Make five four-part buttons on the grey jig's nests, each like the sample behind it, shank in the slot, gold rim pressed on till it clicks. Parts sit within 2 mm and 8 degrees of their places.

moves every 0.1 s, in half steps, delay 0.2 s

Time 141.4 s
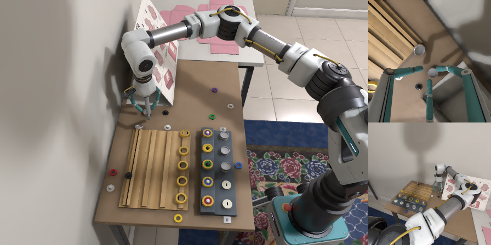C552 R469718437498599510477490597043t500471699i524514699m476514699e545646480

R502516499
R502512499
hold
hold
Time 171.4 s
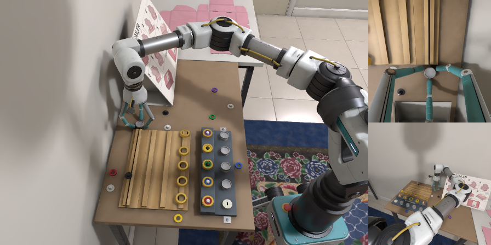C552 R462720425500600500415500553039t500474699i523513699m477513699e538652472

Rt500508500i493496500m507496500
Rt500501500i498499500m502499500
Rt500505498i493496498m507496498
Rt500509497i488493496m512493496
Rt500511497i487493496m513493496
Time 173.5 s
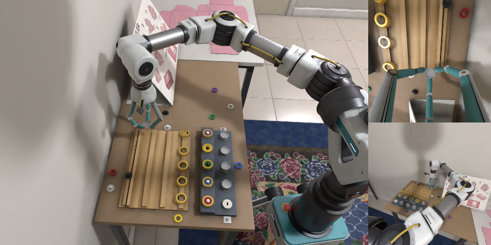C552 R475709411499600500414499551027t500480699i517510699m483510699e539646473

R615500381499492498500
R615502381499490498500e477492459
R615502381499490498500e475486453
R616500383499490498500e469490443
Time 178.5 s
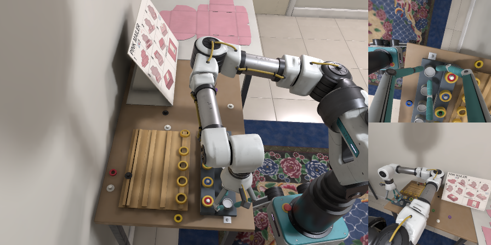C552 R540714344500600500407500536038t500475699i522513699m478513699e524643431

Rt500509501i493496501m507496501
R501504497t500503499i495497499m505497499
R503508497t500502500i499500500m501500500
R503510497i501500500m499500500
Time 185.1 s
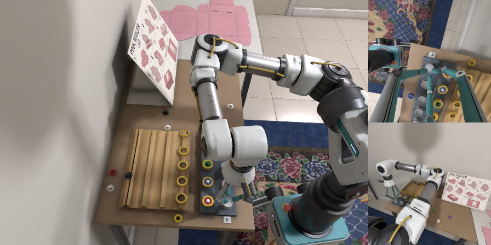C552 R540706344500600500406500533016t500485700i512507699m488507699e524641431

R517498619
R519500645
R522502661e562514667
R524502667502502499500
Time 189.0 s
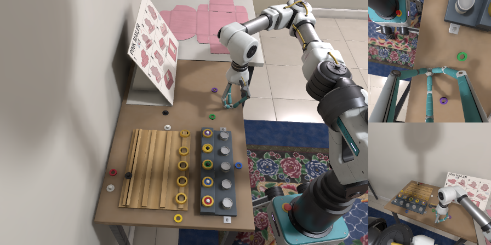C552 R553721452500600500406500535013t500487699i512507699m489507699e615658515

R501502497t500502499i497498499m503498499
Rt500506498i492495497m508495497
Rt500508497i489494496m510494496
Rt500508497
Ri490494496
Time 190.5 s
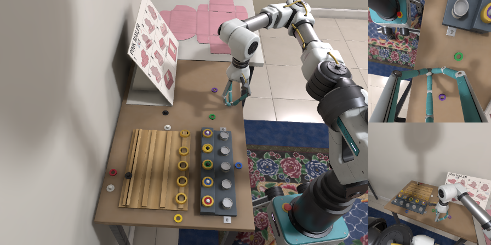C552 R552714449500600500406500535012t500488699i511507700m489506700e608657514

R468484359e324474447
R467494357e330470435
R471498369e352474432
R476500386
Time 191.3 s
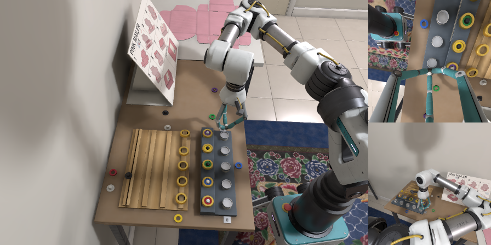C552 R543709413500600501406500535012t500488699i511507700m489506700e562650497

hold
hold
hold
hold
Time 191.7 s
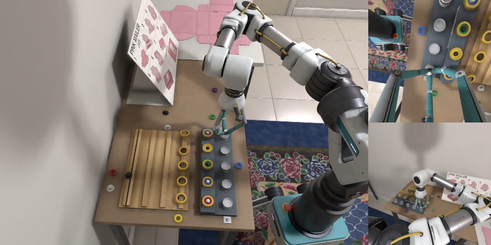C552 R542710410500600500406500535012t500488699i511507700m489506700e561650495

hold
R502508499
R502514499
R502520499
R504520499
R504516499500502500500
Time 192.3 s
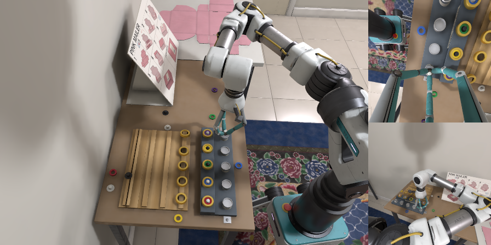C552 R542712410500600500406500535012t500488699i511507700m489506700e561651496

R504512499m510494496
Rt500504498i493496497m507496497
R501502497t500499500i499499499m501499499
Rt500496501i503501500m497501500
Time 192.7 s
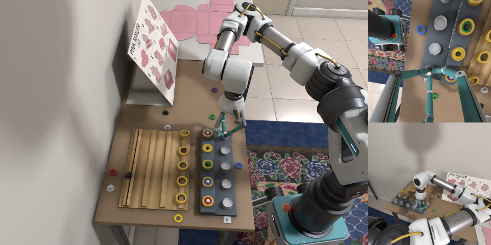C552 R543714410500600500407500536012t500488699i511507700m489506700e561652496

R499496498t500496501i503502500m497502500
R492480501t500492500i507504500m493505500
R476466503500502500500i505503500m495503500
R435466514500506500500t500497500i503502500
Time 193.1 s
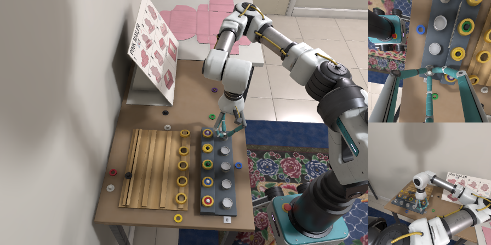C552 R542713410500600500407500536021t500483700i515508699m485508699e561651496

R394478523500512500500e497492499
R357490533500518500500
R340496538501520502500
R334498540501522502500
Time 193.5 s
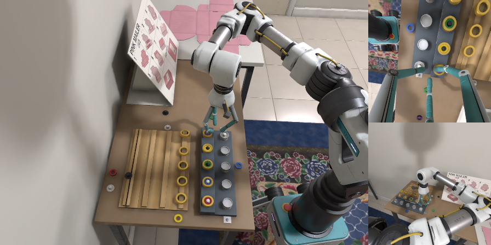C552 R528709413501600500409501541028t500480700i518510699m482510699e560650495

R334502540501522502500
R348510538501520502500e462496466
R367522532501518502500e461498464
R406532522501512504500e473504475
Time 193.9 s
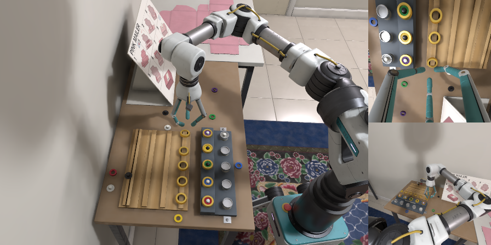C552 R502709420501600499414502551028t500480700i518510699m482510699e554651490

R445540513
R475532506501504504500
hold
hold
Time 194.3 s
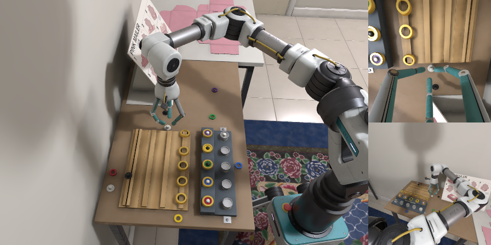C552 R490714423501600500417501556028t500480700i518510699m482510699e551651487

hold
hold
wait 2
R503512497
R503524497t500505498i494497498m506497498
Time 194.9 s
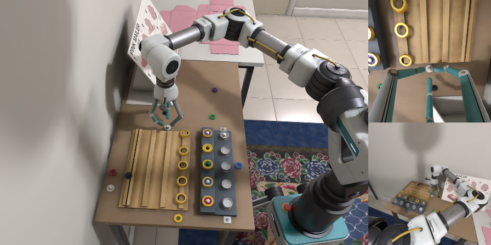C552 R489715423500600500417500556028t500480700i518510699m482510699e551652487

R503532497t500502500i498499500m502499500
R501534497t500501500i499499500m502499500
R502528499t500504500i495497499m505497499
R502520499t500500501i500500501m500500501
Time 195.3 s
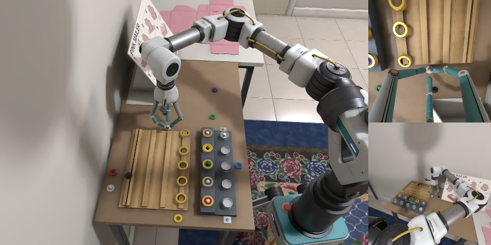C552 R489718423500600500417500556021t500483699i515509699m485509699e551653487

R502512499t500504499i495497499m505497499
Rt500499500i502501501m498501501
hold
Rt500501501i500500501m501500501
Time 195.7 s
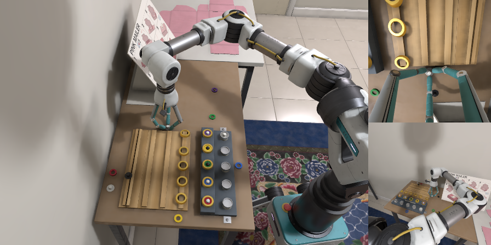C552 R489721423500600500417500556015t500485699i512507699m488507699e551654487

Rt500503501i497498501m503498501
Rt500504500i496498500
R503502497t500505500i495497500m504498500
Rt500503499i495498498m505498498
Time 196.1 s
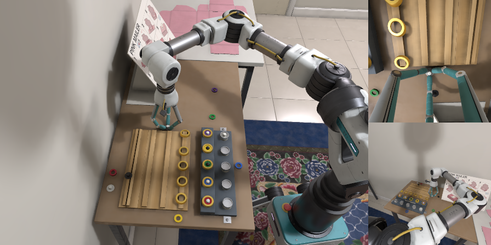C552 R489721423500600500417500556012t500487700i511506700m489506700e551654487

Rt500507497i490495496m510494496
Rt500508497i489493495m511493495
Rt500508497
hold
hold
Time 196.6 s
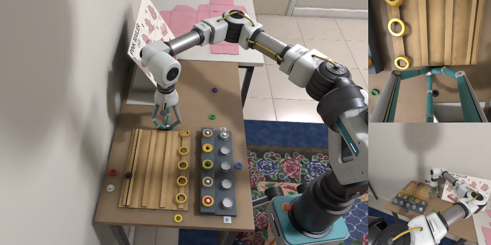C552 R489721423500600500417500556012t500488699i511507700m489506700e551654487

R502498499
R502492499
R503470497
R509448489
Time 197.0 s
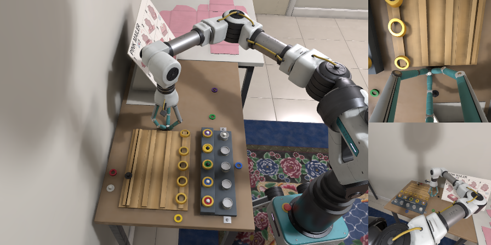C552 R489721423500600500417500556011t500488699i511507700m490506700e551654487

R533434460
R561434428
R585450397e477476474
R602470377e467480462
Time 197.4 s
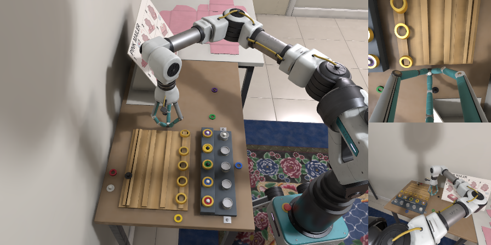C552 R492714420500600499417500556011t500489699i510506700m490506699e550651486

R609488369e460484452
R612498365e451490440
R614500365e448486430
R614500365
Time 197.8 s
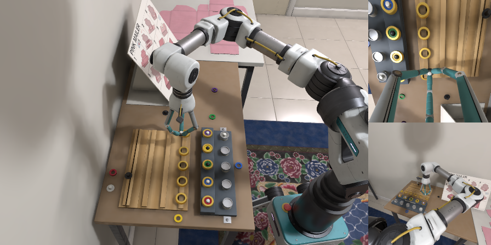C552 R507708401499600500417499556010t500489699i510506699m490506699e544648479

R616500364
R615502367
R605502374
R593504391
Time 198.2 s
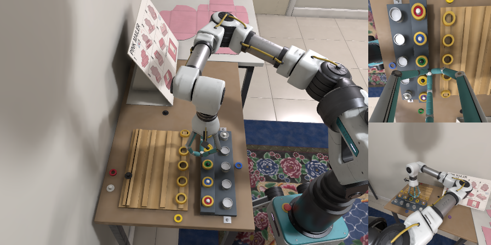C552 R524708380499600500417499556009t500489699i510506699m491506699e534646464

R572508416
R549512444
R528512470
hold
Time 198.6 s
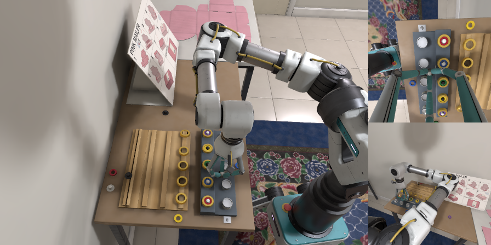C552 R538709363500600500417499556009t500489699i509506699m491505699e528645449

hold
hold
hold
hold
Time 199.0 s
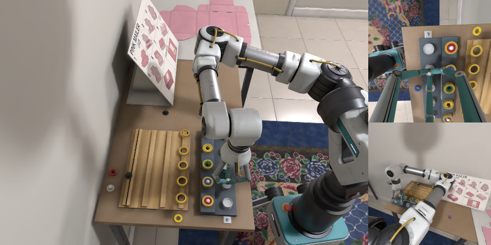C552 R541710360500600500417500556009t500489699i509506699m491505699e527645448

hold
R501508497e502496499
R501514497
R501520497
R501520497
R501518497
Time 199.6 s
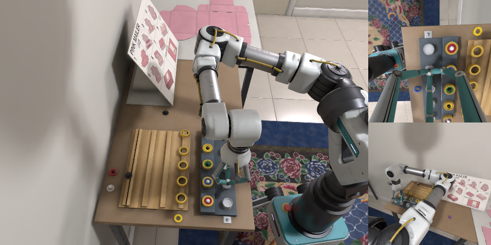C552 R540712360500600500417500556009t500489699i509506699m491505699e527645448

R501514497t500507498
R504508499t500504499i494496498m506497498
Rt500499500i500500499m500500499
R504500499t500496500i504502500m495502500
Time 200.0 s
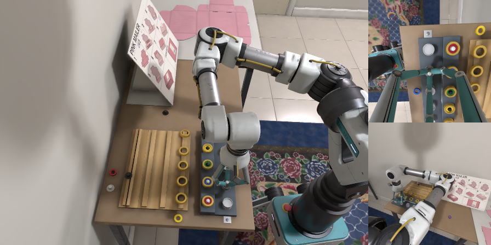C552 R540714360500600500417500556009t500489699i509506699m491505699e527646448

Rt500495501i505503501m495503501
R501500497i505503501m495503501
Ri502501501
Rm499500500
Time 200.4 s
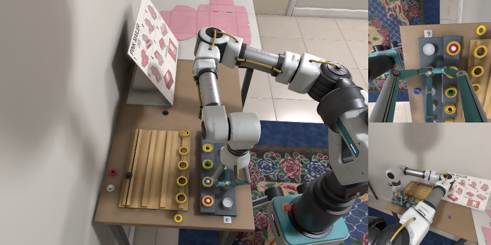C552 R541714360500600500417500556019t500484700i514508700m486508699e527646448

R499496498t500497500i502501500m498501500
R494482500t500496500i503502500m497502500
R477468501
R437468505m499501500
R394476509502498499500
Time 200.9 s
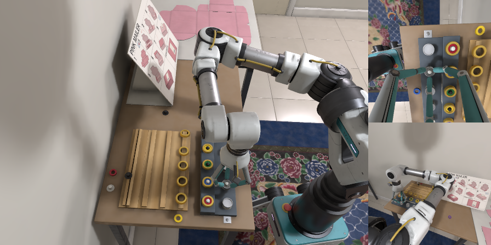C552 R540712360500600500417500556026t500480700i517510700m483510700e527645448

R359488513
R341496515e502502508
R333500517501498502500
R331502516
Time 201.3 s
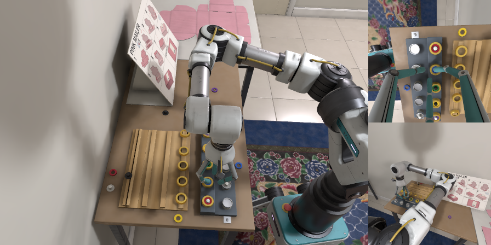C552 R523708362501600500417501556028t500480700i517510700m482510700e528646450

R331502516
R331502516501498502500
R331500516
R333500515
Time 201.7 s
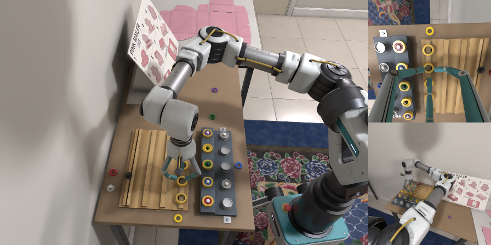C552 R496708364501600500416501555028t500480700i517510700m482510700e526646446

R347502513499498504500
R365504511499498504500
R400512509
R434518504
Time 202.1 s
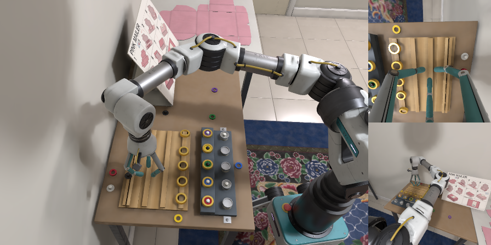C552 R470708367502600500416501554028t500480700i517510700m482510700e524646435

R467516502
hold
R497504499
hold
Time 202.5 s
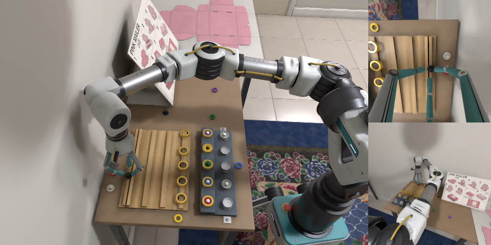C552 R459711368501600500416501554028t500480700i517510700m482510700e523647430

hold
hold
hold
R503510497t500502499i498498499m501499499
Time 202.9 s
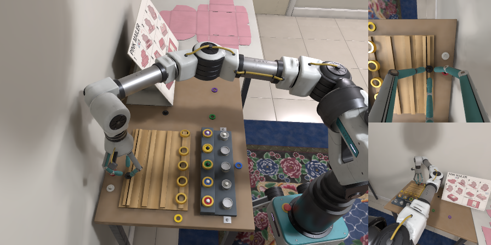C552 R458711368500600500416500554028t500480700i517510700m482510700e523647430

R503522497t500506498i493495497m507496498
R503532497t500503500i498498500m502499500
R504534499t500501500i498499500m501499500
R504528499t500505499i494497499m505497499
R504520499t500501500i498499500m501499500
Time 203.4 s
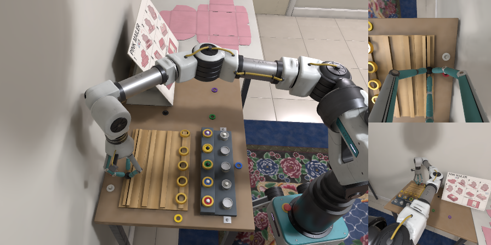C552 R458715368500600500416500554020t500483699i514508699m486508699e523649430

R502512499t500504499i495497498m506497498
Rt500497501i504503501m497502501
hold
Rt500500501i501501502m499501502
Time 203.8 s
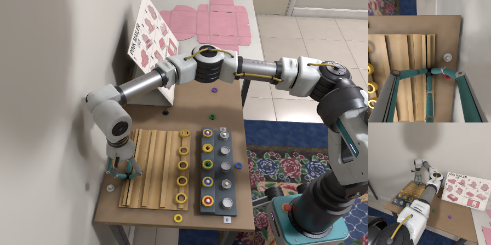C552 R458717368500600500416500554011t500487698i510505698m490506698e523651431

Rt500504501i498498501m501499502
Ri497498500m502499501
Rt500505500i496497500m503498501
Rt500503499i497499499m502499499
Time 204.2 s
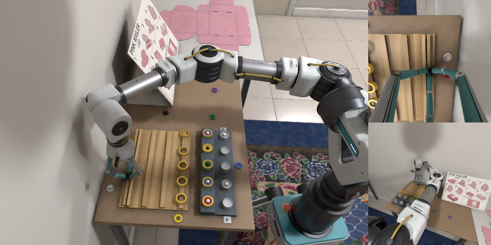C552 R458717368500600500416500554012t500487700i511506700m489506699e523651431

Rt500507497i492496497m507496497
Rt500509496i489494495m510494496
hold
hold
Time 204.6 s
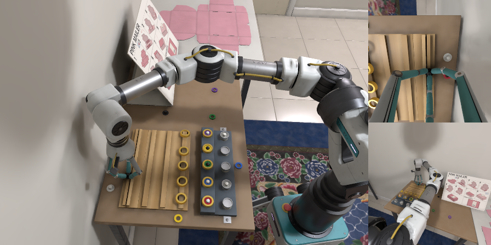C552 R458717368500600500416500554010t500488699i510506699m490506699e523651431

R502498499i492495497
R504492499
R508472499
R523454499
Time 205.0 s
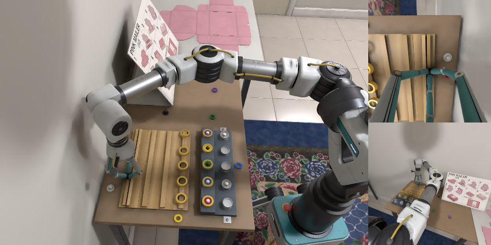C552 R458717368500600500416500554008t500490699i508505699m491506699e523651431

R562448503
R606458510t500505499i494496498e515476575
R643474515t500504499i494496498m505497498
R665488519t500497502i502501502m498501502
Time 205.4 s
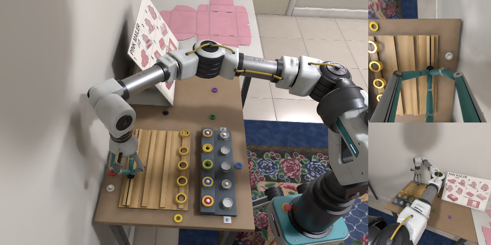C552 R465710368499600500416500554000t500494697i505503697m495503697e524647437

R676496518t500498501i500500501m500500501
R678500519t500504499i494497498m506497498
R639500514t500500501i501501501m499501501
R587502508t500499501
